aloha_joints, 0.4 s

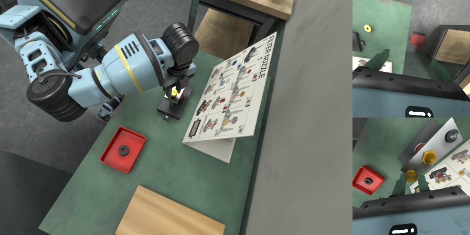R joints 144 33 -88 86 -75 102 -96, 566 -184 139, 0 0 -100, 50 87 1, 29. L joints 159 43 -95 100 -63 103 -122, 487 221 197, 0 0 -100, 0 100 0, 110. Torso joints 264. Base. Camera 674 -513 650, -10 43 -90, 90 43 10
[2.770, 0.757, -1.655, 1.738, -1.102, 1.804, -2.121, 1.00, 2.511, 0.581, -1.540, 1.496, -1.317, 1.786, -1.676, 0.26, 0.264, 0.000, 0.000, 0.000]

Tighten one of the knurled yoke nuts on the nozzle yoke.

[2.771, 0.756, -1.654, 1.736, -1.101, 1.806, -2.122, 1.00, 2.559, 0.577, -1.609, 1.493, -1.280, 1.749, -0.803, 0.19, 0.263, 0.000, 0.000, 0.000]
